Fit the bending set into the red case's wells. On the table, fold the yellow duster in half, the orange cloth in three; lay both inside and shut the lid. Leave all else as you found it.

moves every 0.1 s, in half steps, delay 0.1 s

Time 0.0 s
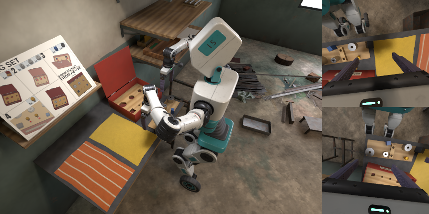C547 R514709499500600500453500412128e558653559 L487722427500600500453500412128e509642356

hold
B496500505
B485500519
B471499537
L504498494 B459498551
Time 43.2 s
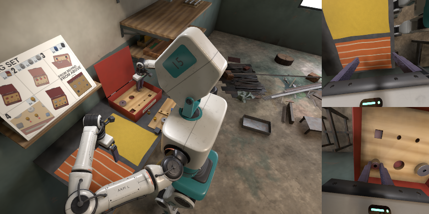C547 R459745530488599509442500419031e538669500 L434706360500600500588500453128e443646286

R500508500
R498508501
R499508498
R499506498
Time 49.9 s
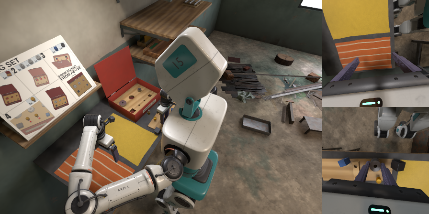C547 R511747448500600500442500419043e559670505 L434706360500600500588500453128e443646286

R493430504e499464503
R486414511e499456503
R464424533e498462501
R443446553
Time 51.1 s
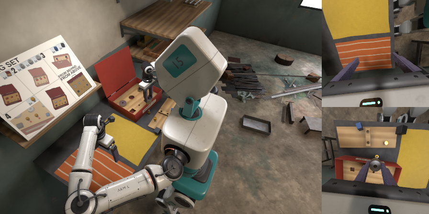C547 R478720478501600499442500419043e547658503 L434706360500600500588500453128e443646286

R424498568
R425500570
R427510569
R428520566
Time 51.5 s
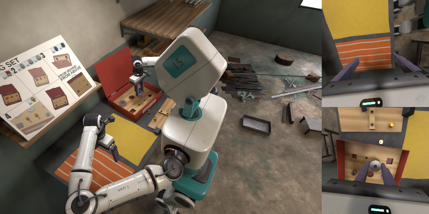C547 R462721494501600499442499419043e534659498 L434706360500600500588500453128e443646286

R430532563
R435544560
R454554544
R471556526
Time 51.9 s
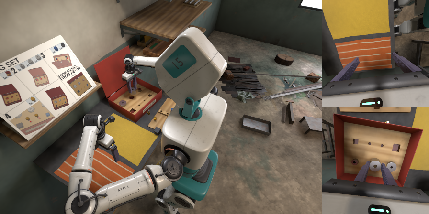C547 R449728505501600498442499419043e522661491 L434706360500600500588500453128e443646286

R487548513
R496538505
R500522500
R500508500
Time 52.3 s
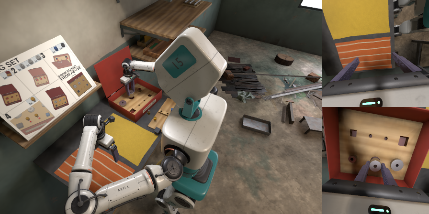C547 R445739509500600499442500419043e517666487 L434706360500600500588500453128e443646286

hold
R500498500
hold
hold
hold
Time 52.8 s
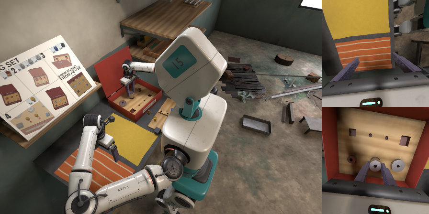C547 R445740509500600500442500419043e516667487 L434706360500600500588500453128e443646286

R502498499
R502502496
R503504498
R502506499
R500508500
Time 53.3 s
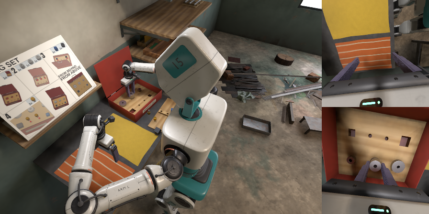C547 R446742509500600500442500419043e517668487 L434706360500600500588500453128e443646286

R500510500
R500508500501500502500
R500508500
R502508499
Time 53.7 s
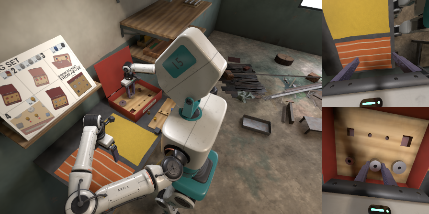C547 R445744509500600500442500419043e517669488 L434706360500600500588500453128e443646286

R500508500
R500508500
R500508500
R500508500
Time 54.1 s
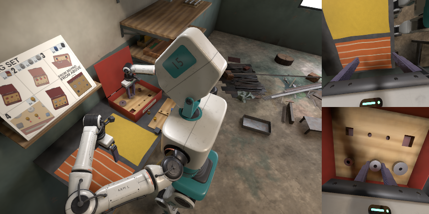C547 R445746509500600500442500419043e517670487 L434706360500600500588500453128e443646286

R500508500
R501506497
hold
hold
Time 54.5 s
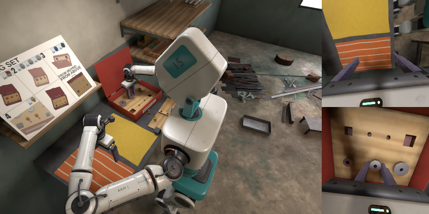C547 R445748509499600500442500419043e517671487 L434706360500600500588500453128e443646286

R500498500500500500500
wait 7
R500500500500500500513
hold
hold
hold
hold
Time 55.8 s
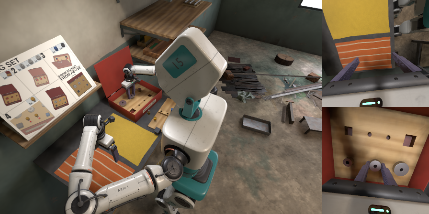C547 R445748509499600500442500419053e517671487 L434706360500600500588500453128e443646286

hold
R500496500
R502480499
R502458499499500498500
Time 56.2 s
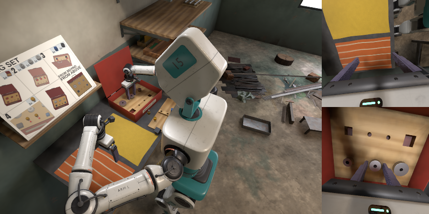C547 R445747509499600500442500419056e517671487 L434706360500600500588500453128e443646286

R502430496
R507412489502500499497
R523424465507500496500
R541450440509498492500
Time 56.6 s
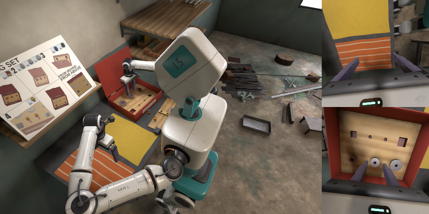C547 R446733508500600501442501419056e519664490 L434706360500600500588500453128e443646286

R553476424510498489500
R557494417510498489500
R558500414510498489500
R558500414510498489500
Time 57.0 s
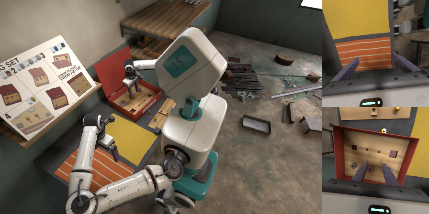C547 R456726492505599510443511418053e527660495 L434706360500600500588500453128e443646286

R556502415512498488500
R556502415512498488500
R558500414512500488500e477486486
R558500414512500488500e468470477
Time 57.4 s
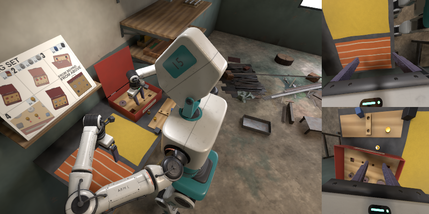C547 R470726471512597521446524419053e526658494 L434706360500600500588500453128e443646286

R555504413512498488500e462462471
R554508414510498489500e460468468
R551514421507500491500e459488466
R547520427505500492500
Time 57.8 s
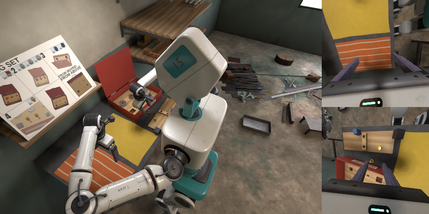C547 R481727455518594529449534421053e520652489 L434706360500600500588500453128e443646286

R544526429
R542530430502500496500e460494461
R543530432502500496500e458490453
R540526434502500496500
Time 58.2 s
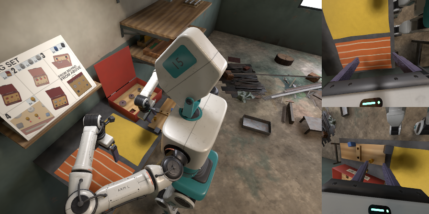C547 R492733438522592533450540423053e509652479 L434706360500600500588500453128e443646286

R532522448501500497500
R522514466502500499500
R512508481
R505504492
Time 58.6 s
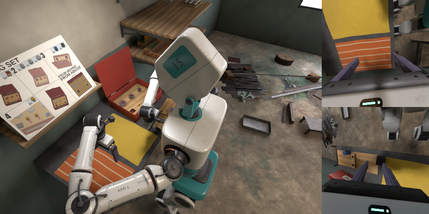C547 R498737428523591535451542424053e504654473 L434706360500600500588500453128e443646286

hold
hold
hold
R498512492498500501500
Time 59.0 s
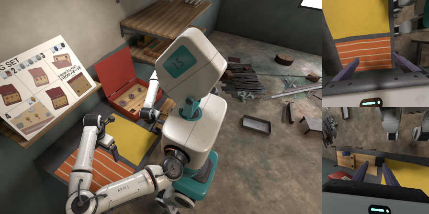C547 R499737427523591535451542424053e504654473 L434706360500600500588500453128e443646286

R496526486496500505500
R498534492497500507500
R502534499
R503530505
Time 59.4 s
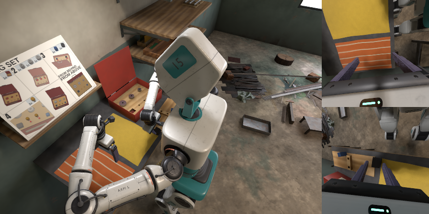C547 R498743426520592533450539423053e503658472 L434706360500600500588500453128e443646286

R504524507
R503514505
hold
hold
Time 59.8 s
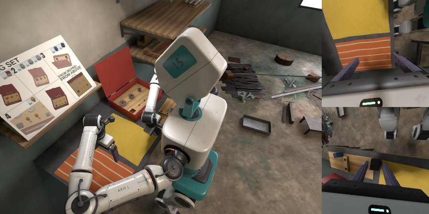C547 R499747427520592533450539423053e503660473 L434706360500600500588500453128e443646286

R500500500500500500460
R500500500500500500460
R500500500500500500460
R500500500500500500460
R500500500498500501490
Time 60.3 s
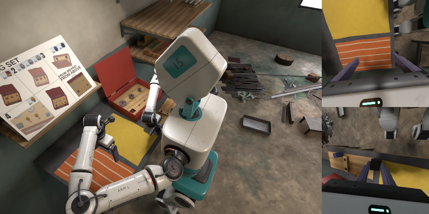C547 R499747427520592533450539423036e503660473 L434706360500600500588500453128e443646286

R500500500498500501490
R499500498500500500490
hold
hold
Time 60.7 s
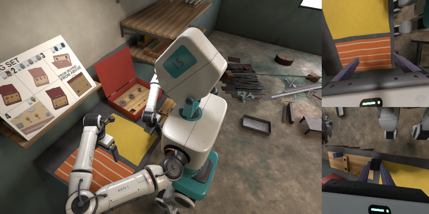C547 R499747427520592533450539423036e503660473 L434706360500600500588500453128e443646286

hold
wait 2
R500480500
R498456501
R494428506
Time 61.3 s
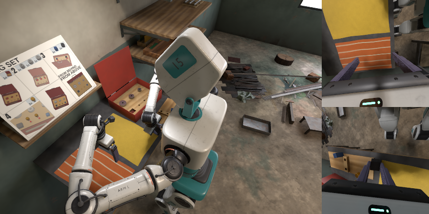C547 R499746427520592533450538423036e504659473 L434706360500600500588500453128e443646286

R487410513498500501500
R467418531493502504500
R448438550490502506500
R436452561488502507500
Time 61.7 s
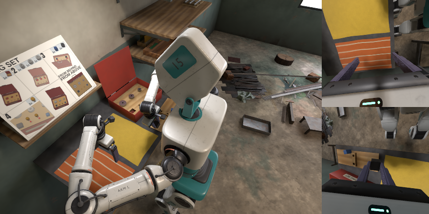C547 R495729430518594530448535422036e509650479 L434706360500600500588500453128e443646286

R433458563489502509500e547482540
R430472565487502510500e541494534
R427488569487502510500e536504530
R428498571487502510500e532510525
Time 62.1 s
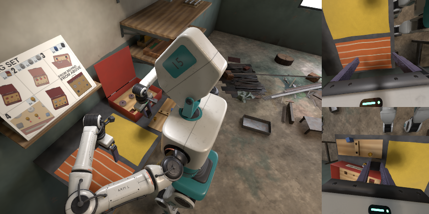C547 R481721444513597520445523420036e520647488 L434706360500600500588500453128e443646286

R425498570486502511500e522510517
R426500567486502511500
R428506566486502511500
R433526563487500510500
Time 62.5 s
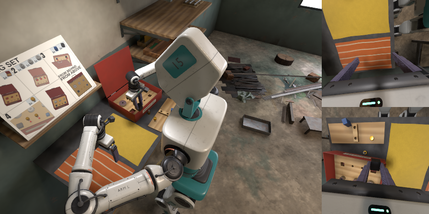C547 R465721460506599508443510419036e525650493 L434706360500600500588500453128e443646286

R441548556491500508500
R459562536
R476564519499500503500
R491554505
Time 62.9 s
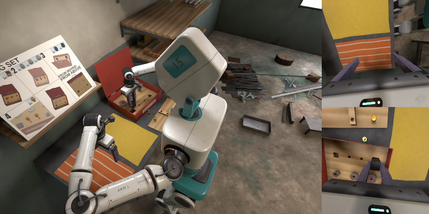C547 R452730472501600500442501418036e523657492 L434706360500600500588500453128e443646286

R497540499
R498522497
R499506498
R502500499
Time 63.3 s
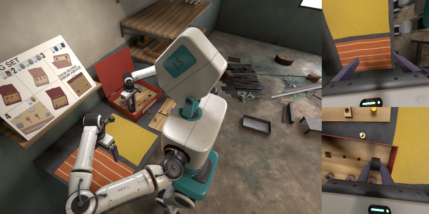C547 R451740473501600500442500418036e522662492 L434706360500600500588500453128e443646286

hold
hold
hold
R499498498
R502502499499502503500
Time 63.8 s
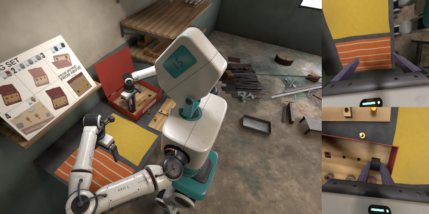C547 R451740473501600500442500418036e523662492 L434706360500600500588500453128e443646286

R503506498
R503508498
R502508499
R500508500
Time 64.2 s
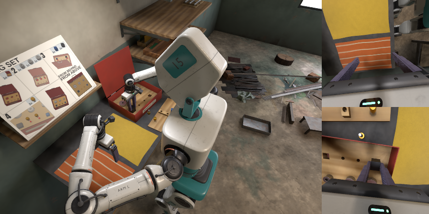C547 R452742472499600500442499419036e523663493 L434706360500600500588500453128e443646286

R500508500
R500508500
R500508500
R500508500
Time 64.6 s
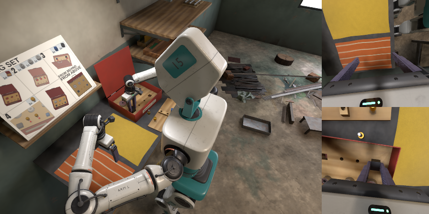C547 R452745472499600500442499419036e523664492 L434706360500600500588500453128e443646286

R500508500
R500508500
R500508500
R500508500
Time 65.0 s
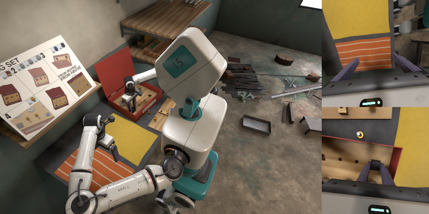C547 R452747472500600500442500419036e523665492 L434706360500600500588500453128e443646286

R500506500
hold
R500498500
hold
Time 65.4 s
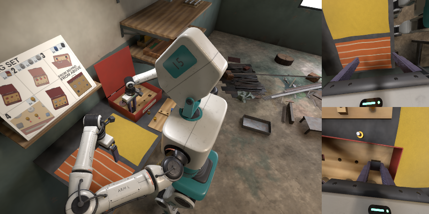C547 R452747472499600500442499419036e523665492 L434706360500600500588500453128e443646286

hold
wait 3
R500502500500500500512
hold
hold
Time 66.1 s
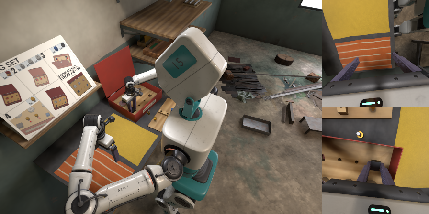C547 R452747472499600500442499419036e523665492 L434706360500600500588500453128e443646286

hold
R500500500
R500484500
R500464500
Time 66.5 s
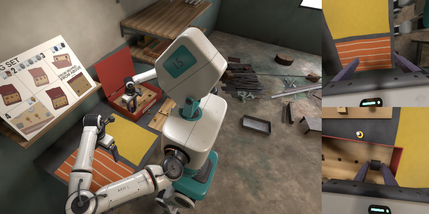C547 R452746472499600500442499419048e523665492 L434706360500600500588500453128e443646286

R503440501
R509420499499498498494
R532422499498492497500
R563442500499486494500
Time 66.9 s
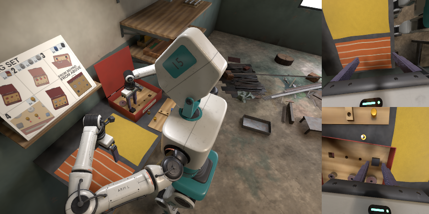C547 R455731472500600499444499417048e526658494 L434706360500600500588500453128e443646286

R587466502498482492500
R599488502495478491500
R603500501495478491500
R603502501497478490500
